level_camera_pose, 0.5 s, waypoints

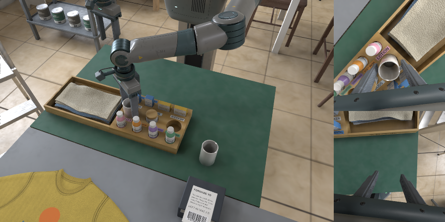R -237 651 975, 0 100 0, -84 0 54, 66. L -129 749 663, 1 100 0, -54 0 84, 70. Camera 1579, 1 76 65, 100 -2 0
R441663494500600500416500554066 L468687416501600500446500584070

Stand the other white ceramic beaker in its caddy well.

L469670415
